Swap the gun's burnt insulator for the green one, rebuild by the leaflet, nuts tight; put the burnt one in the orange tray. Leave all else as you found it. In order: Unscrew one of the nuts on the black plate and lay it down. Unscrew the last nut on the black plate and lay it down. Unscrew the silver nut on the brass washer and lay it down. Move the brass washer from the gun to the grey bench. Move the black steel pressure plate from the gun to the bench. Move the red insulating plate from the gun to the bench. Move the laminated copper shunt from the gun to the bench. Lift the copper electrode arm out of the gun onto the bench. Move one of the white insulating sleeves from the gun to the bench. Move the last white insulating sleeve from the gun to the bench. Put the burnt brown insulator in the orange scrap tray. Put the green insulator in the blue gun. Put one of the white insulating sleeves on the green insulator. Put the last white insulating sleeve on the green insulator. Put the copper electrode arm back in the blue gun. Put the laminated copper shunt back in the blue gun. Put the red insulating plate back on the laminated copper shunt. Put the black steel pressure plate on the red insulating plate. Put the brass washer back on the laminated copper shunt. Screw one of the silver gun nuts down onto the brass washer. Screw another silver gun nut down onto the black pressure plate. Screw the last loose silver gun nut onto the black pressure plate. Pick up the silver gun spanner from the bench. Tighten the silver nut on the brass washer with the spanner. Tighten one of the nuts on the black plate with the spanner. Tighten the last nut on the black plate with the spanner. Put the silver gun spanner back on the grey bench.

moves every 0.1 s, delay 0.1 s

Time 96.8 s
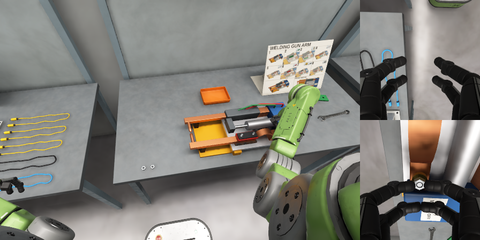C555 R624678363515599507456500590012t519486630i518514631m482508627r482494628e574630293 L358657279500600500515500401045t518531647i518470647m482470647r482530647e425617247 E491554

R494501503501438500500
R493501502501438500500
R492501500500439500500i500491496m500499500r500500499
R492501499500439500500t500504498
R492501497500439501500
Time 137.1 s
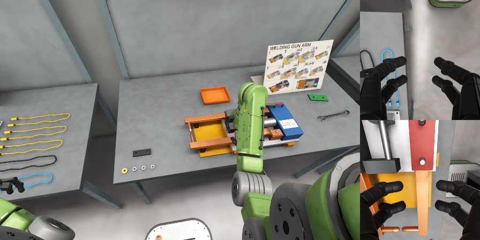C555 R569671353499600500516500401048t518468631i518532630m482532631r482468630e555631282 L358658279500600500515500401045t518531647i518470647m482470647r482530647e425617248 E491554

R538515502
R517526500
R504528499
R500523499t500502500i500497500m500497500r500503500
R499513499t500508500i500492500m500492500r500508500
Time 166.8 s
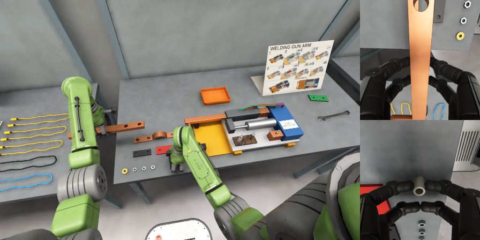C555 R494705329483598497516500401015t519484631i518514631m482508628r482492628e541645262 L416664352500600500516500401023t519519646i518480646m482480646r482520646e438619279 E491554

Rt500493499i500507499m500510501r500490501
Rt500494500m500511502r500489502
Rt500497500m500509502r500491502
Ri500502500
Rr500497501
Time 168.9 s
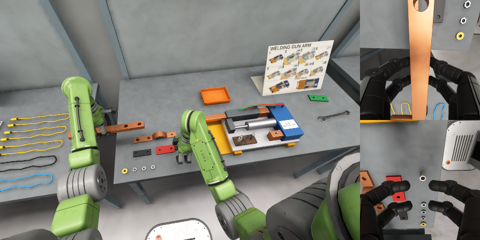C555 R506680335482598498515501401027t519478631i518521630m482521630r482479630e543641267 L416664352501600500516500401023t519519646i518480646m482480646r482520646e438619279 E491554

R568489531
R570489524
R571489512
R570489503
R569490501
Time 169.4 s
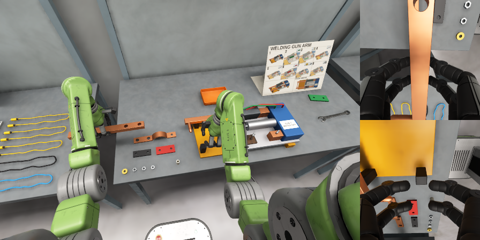C555 R540675347482598497516500401027t519478631i518521630m482521630r482479630e550635274 L416664351501600500516500401023t519519646i518480646m482480646r482520646e437619278 E491554

R566492505
R559501509
R549511511
R530523507e510497509 Le500498503
R513531502
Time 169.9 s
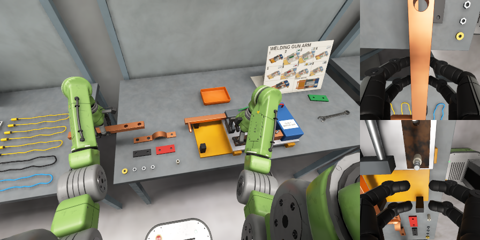C555 R568675351482598497516500401027t519478631i518521630m482521630r482479630e558631281 L416664352500600500516500401023t519519646i518480646m482480646r482520646e437619279 E491554

R503531498
R501524497t499503500i500497500m500498500r500503500
R500513497t499506500i500495500m500496500r500505500
Rt500505500m500496500
Rt500504500i500495500m500496500r500505500
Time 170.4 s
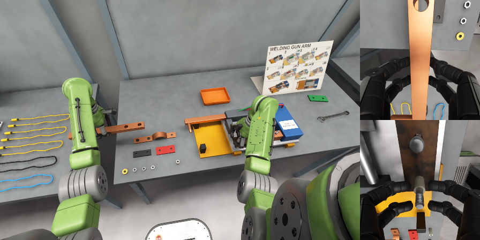C555 R570688351483598497516499401019t518483631i518518630m482518630r482482630e557634280 L416665351500600500516500401023t519519646i518480646m482480646r482520646e437620279 E491554

Ri500495500m500496500r500505500
Rt500502500i500495500m500496500r500505500
Rt500503500i500498500m500496500r500505500
Rt500498500i500501500m500496500
Rt500501499i500497498m500499499r500502499
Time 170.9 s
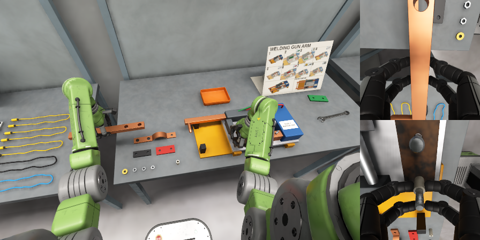C555 R570688351483598497516500401012t518485631i518514631m482513630r482489631e557634279 L416665351500600500516500401023t519519646i518480646m482480646r482520646e437620279 E491554

Rt500503497i500492496m500496497r500504497
Rt500507496i500489494m500493495r500508494
Ri500490495m500493496
Rt500507497i500489495m500494498r500506497
hold
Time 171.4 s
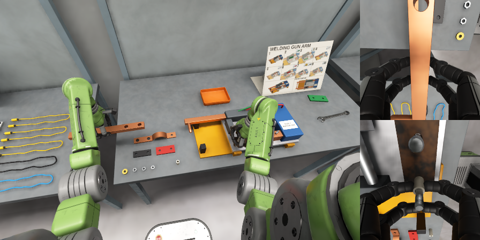C555 R570688351483598497516500401010t518486630i518512630m482508627r482495627e557635279 L416665351500600500516500401023t519519646i518480646m482480646r482520646e437620279 E491554

hold
Rr500505498
hold
R501498499
R501493499
R501488499
R501484498
R501484498
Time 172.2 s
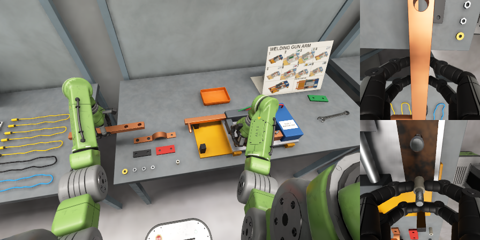C555 R570685351483598497515500401010t518486630i518512631m482507628r482495628e557633280 L416665351500600500516500401023t519519646i518480646m482480646r482520646e437620279 E491554

R501483499
R501484499
R500484498
R500484498
R501483498
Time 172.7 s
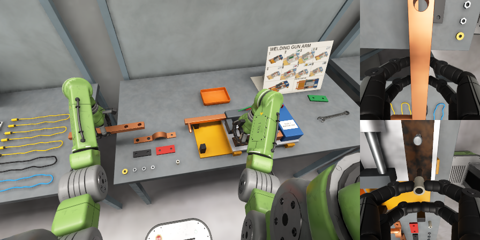C555 R570678351483599497515500401010t518486630i518512631m482507628r482495628e557631280 L416665352500600500516500401023t519519646i518480646m482480646r482520646e437620279 E491554

R500482498
R492481496
R481482493
R464490488
R449500485
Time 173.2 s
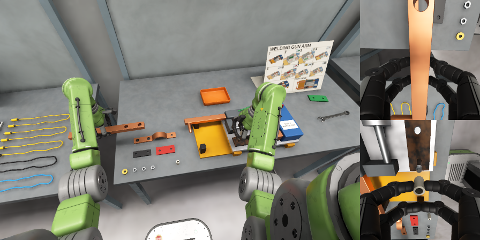C555 R564669350483599497515500401010t518486630i518512631m482507628r482495628e555628278 L416665351500600500516500401023t519519646i518480646m482480646r482520646e437620279 E491554

R440507488
R437508494
R436509495
R435510491
R435511481
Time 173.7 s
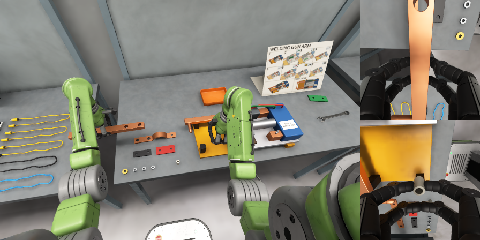C555 R537672347484599497516500401010t518486630i518512631m482507628r482495628e548633274 L416665352500600500516500401023t519519646i518480646m482480646r482520646e437620279 E491554

R435510473
R438511467
R440513467
R442519472
R444526479
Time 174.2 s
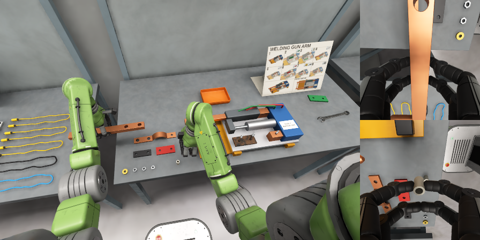C555 R501680333484599497516500401010t518486630i518512631m482507628r482495628e540640266 L416665352500600500516500401023t519519646i518480646m482480646r482520646e438620279 E491554

R450531484
R457532487
R470528491
R484524494
R494521496
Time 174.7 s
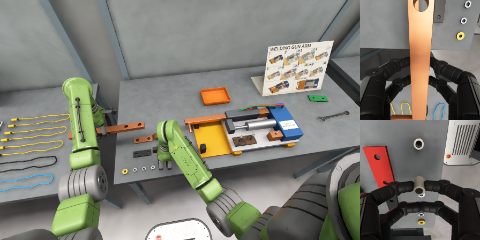C555 R479695326484599496516499401010t518486630i518512631m482507628r482495628e536643266 L417665351500600500516500401023t519519646i518480646m482480646r482520646e438620279 E491554

R499520497
R501519499
R502517500t500505498i500491495m500496498r500503498
R502510499t500502499i500497498m500499499r500501499
Rt500499500i500501500m500501500r500499500
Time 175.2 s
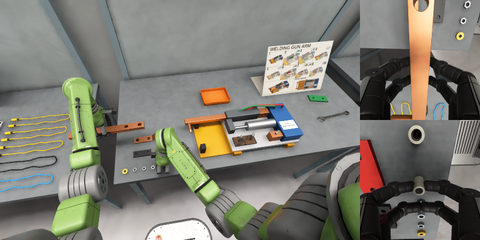C555 R478705326483599497516499401010t518486631i518512631m482507628r482495628e535644266 L416665352500600500516500401023t519519646i518480646m482480646r482520646e438620279 E491554

R501499498i500501500r500499500
Rt500498500i500502500m500502500r500498500
Rt500498500i500502500m500503500r500498500
Rt500494500i500505500m500507501r500492501
Rt500494500i500507500m500510502r500488502
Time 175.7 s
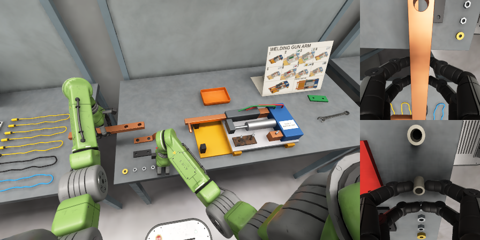C555 R478705326483598497516500401016t518483631i518515631m482510628r482492628e536644266 L416665352500600500516500401023t519519646i518480646m482480646r482520646e438620279 E491554

Rt500497500i500505500m500509502r500489502
hold
Rr500496501
hold
hold
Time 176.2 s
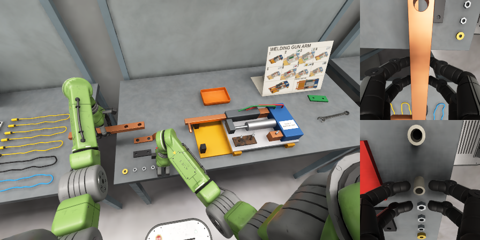C555 R478705326483598497516500401026t518479631i518521631m482520630r482479630e536644266 L416665352500600500516500401023t519519646i518480646m482480646r482520646e438620279 E491554

hold
R502487499
R505474500500501500500t500498500i500502500m500503501r500498500
R515460504500508499500t500492500i500508500m500508501r500492500
R527454507500516498500t500488502i500513502m500513503r500487503
R541454511500522497500t500487508i500517510m500517510r500484510
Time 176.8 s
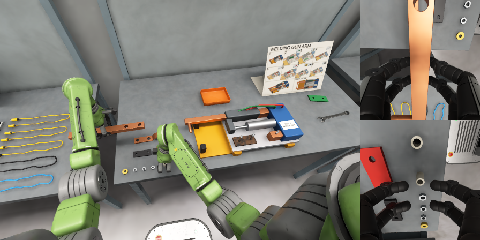C555 R483691328484599499505500400040t518472631i518527632m482527632r482472631e537643265 L417665352501600500516500401023t519519646i518480646m482480646r482520646e438620279 E491554

R552460514499526497500t500483515i500513513m500513513r500487513 L502493498
R559470520499528497500t500484512i500514511m500514511r500486511
R563479526498528496500t500484506i500518506m500518506r500482506
R565484532498528496500t500485502i500520503m500520503r500480503
R567486535498528496500t500481500i500520501m500520501r500480501
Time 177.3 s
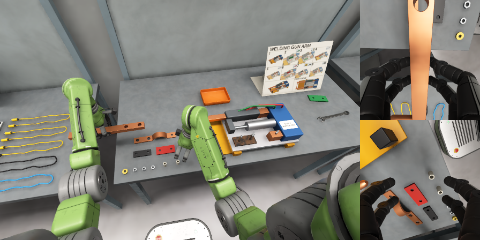C555 R508678338488599503463499407087t518449647i518551646m482551646r482449646e541641266 L416665352501600500516500401023t519519646i518480646m482480646r482520646e437620279 E491554

R570487532498528496500t500486500i500515500m500515500r500485500
R572487525498528496500t500491500i500508500
R574487515499528496500
R575488505499528496500
R574489497498528497500
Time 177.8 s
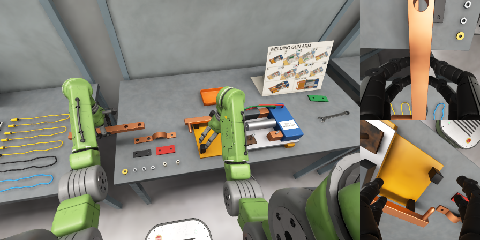C555 R548671351496600504420499440123t518431647i518570647m482570647r482430646e549636275 L416665351501600500516500401023t519519646i518480646m482480646r482520646e437620279 E491554

R570490494497528498500
R569492500497528498500
R565496508497527497500
R548513509498520498500
R529531505499511498500
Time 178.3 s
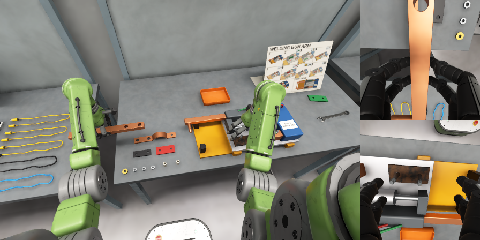C555 R579670353499600500402499480123t518431647i518569647m482570647r482430646e558633283 L416665352500600500516500401023t519519646i518480646m482480646r482520646e437620279 E491554

R512540500500504499500
R504538498
R501532497
R500525498t500503500i500498500m500497500r500503500
R500515498t500508500i500492500m500491500r500509500
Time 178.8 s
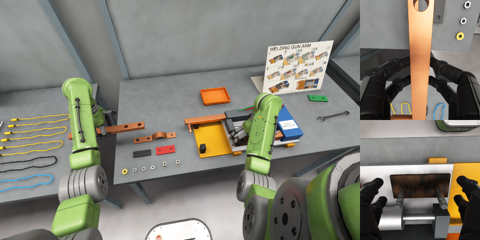C555 R582688353500600499401500484121t518432647i518569647m482569647r482431646e558639281 L416665351500600500516500401023t519519646i518480646m482480646r482520646e437620279 E491554

Ri500497501m500497501r500503501
Rt500504501i500494502m500494502r500506502
Rt500506501i500488502m500488502r500512502
Rt500509502i500483502m500483502r500517502
Ri500486502m500486502
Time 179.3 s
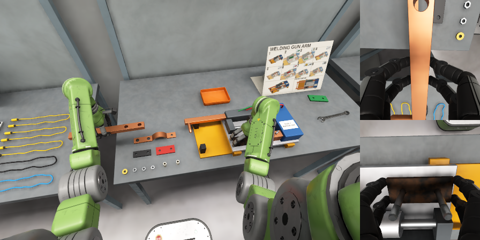C555 R582690353500600500401500484108t518438647i518562648m482562648r482438648e558639280 L416665351500600500516500401023t519519646i518480646m482480646r482520646e437620279 E491554

Rt500509501
hold
Re501487502
Re501487502
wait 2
R501493499
R501487499
R501483499
R501483498
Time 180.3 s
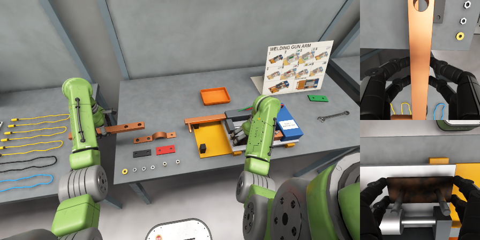C555 R582687353500600500401500484107t518439647i518562648m482562648r482439648e558639281 L416665351500600500516500401023t519519646i518480646m482480646r482520646e437620279 E491554

R501483498
R501484498
R501483498
R501483498
R501483498
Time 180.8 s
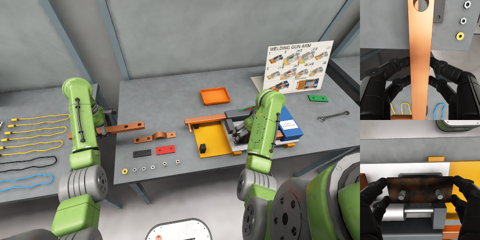C555 R582678353500600500401500484107t518439647i518562648m482562648r482439648e559636282 L416665351500600500516500401023t519519646i518480646m482480646r482520646e437620279 E491554

R500483498
R500479499
R501473499
R501461499
R499452498
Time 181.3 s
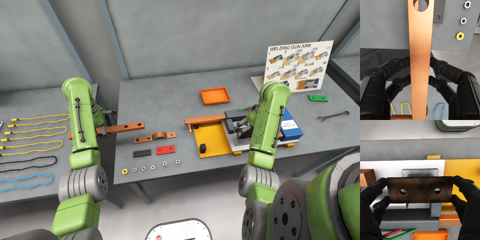C555 R582668353500600500401500484107t518439647i518562648m482562648r482439648e559630284 L416665351500600500516500401023t519519646i518480646m482480646r482520646e437620279 E491554

R487449497
R472453496
R454470497
R440487497
R432498497
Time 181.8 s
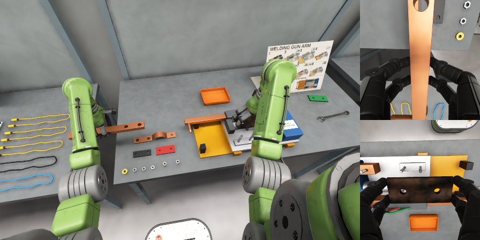C555 R568648353500600500401500484107t518439647i518562648m482562648r482439648e553613282 L416665351500600500516500401023t519519646i518480646m482480646r482520646e437620279 E491554

R431499498e478492496 Le499498503
R432498498e479494500
R431499497e479496504
R432499496e479498507
R432498497e478495508 Le499497503
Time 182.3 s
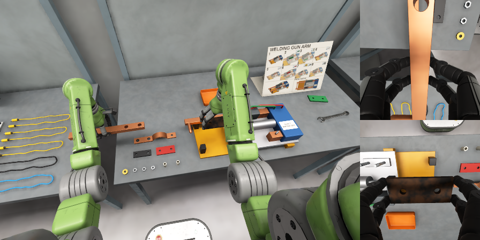C555 R536648353501600500401501484107t518439647i518562648m482562648r482439648e544612280 L416665351500600500516500401023t519519646i518480646m482480646r482520646e437621279 E491554

R433499497e476494511 Le499499503
R432499497e474491512 Le499500503
R432498497e472494515
R432497497e469496517 Le500497503
R433498497e466497517
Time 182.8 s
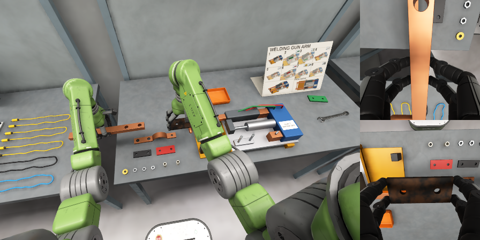C555 R498648352501600499401501484107t518439647i518562648m482562648r482439648e529607286 L416665351500600500516500401023t519519646i518480646m482480646r482520646e437621279 E491554

R437497498 Le500494501
R447498497
R461497498
R480498498
hold
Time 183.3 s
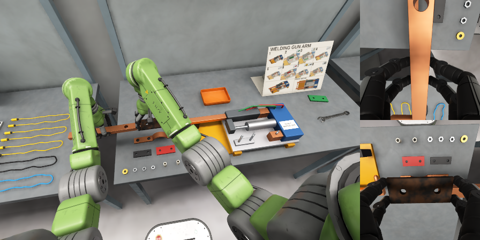C555 R472648351501600499401501484107t518439647i518562648m482562648r482439648e517605291 L417665351500600500516500401023t519519646i518480646m482480646r482520646e438620279 E491554

R502498498
hold
hold
hold
B501499500
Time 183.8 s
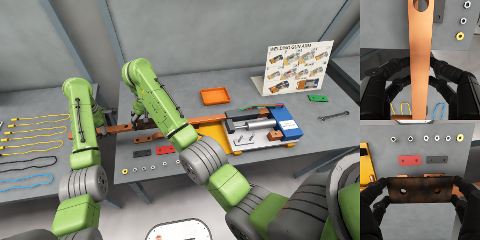C555 R470648351500600500401500484107t518439647i518562648m482562648r482439648e516605291 L417665351500600500516500401023t519519646i518480646m482480646r482520646e438620279 E491554

B505494500
B510487500
B516479500
B521472500
B526466499
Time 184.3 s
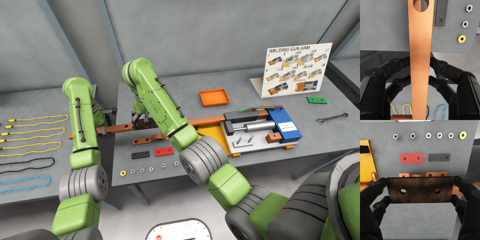C555 R471648352500600500401501484107t518439647i518562648m482562648r482439648e518606293 L418665352501600500516500401023t518519646i518480646m482480646r482520646e440620281 E491554

B530460499
B534455500
B537450500
B540446500
Rr500516502 B542443499
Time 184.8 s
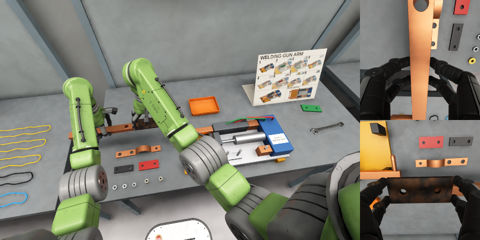C555 R470648352500600500401500484107t518439647i518562648m482562648r482439648e519605294 L417665352501600500516500401023t519519646i518480646m482480646r482520646e441620282 E491554

R503498499 B545441500
B545441500
B545440500
B545440499
B544442499
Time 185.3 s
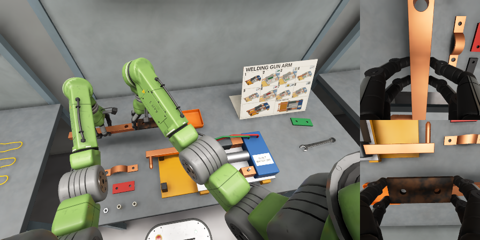C555 R470648351500600500401500484107t518439647i518562648m482562648r482439648e518605294 L417665351500600500516500401023t519519646i518480646m482480646r482520646e440620281 E491554

B541446500
B538449500
B535454500
B532458499
B527464500
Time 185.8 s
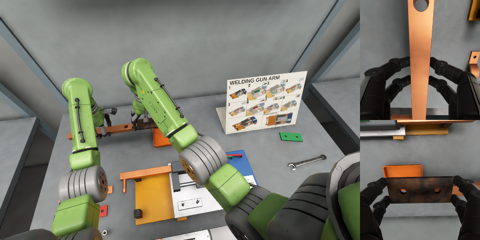C555 R469648351500600500401500484107t518439647i518562648m482562648r482439648e517605293 L416665351500600500516500401023t519519646i518480646m482480646r482520646e439620280 E491554

B522470500
B517477500
B512484500
B507491500
hold
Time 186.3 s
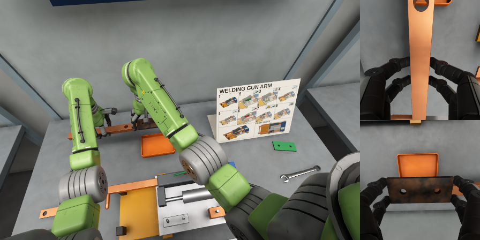C555 R469648351500600500401500484107t518439647i518562648m482562648r482439648e515605290 L416665351500600500516499401023t519519646i518480646m482480646r482520646e437620277 E491554

hold
hold
hold
hold
hold
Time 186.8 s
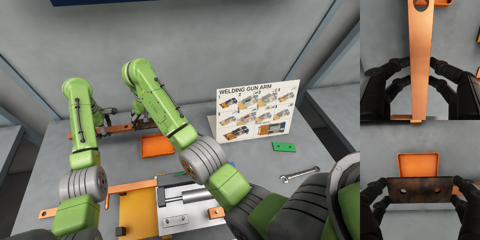C555 R470648352500600500401500484107t518439647i518562648m482562648r482439648e516605292 L417665351501600500516500401023t519519646i518480646m482480646r482520646e438620279 E491554

hold
hold
hold
hold
R502510498
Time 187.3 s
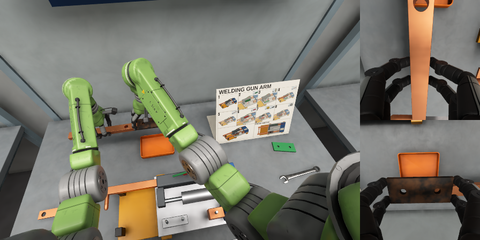C555 R470648351500600500401500484107t518439647i518562648m482562648r482439648e516605291 L417665351500600500516500401023t519519646i518480646m482480646r482520646e438620279 E491554

R503524499
R504540500
R504549500
R504558499
R504561499
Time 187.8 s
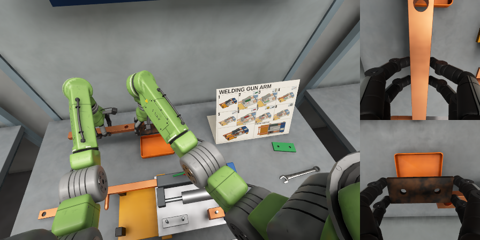C555 R470665352500600500401500484107t518439647i518562648m482562648r482439648e517617291 L417665351500600499516499401023t519519646i518480646m482480646r482520645e438621279 E491554

R504558499
R504551498 L502492498
R502537499 L501499498t500489494i500519489r500462478
R502528498
R501519499 Lt500484493i500523487m500525486r500478488
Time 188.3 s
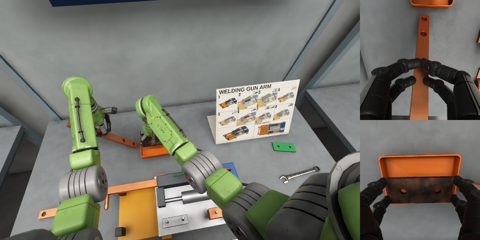C555 R471691353500600500401500484107t518439647i518562648m482562648r482439648e517625291 L416664352500600501516501401000t519506640i518495640m482494640r482504639e437620279 E491554

R501510499 Lt500485494i500522489m500523488r500479490
Lt500509506i500490507m500491507r500510508
Lt500503503i500501502m500501502r500501503
Lt500508504i500491504m500493504r500509505
R501499499 Lm500494502
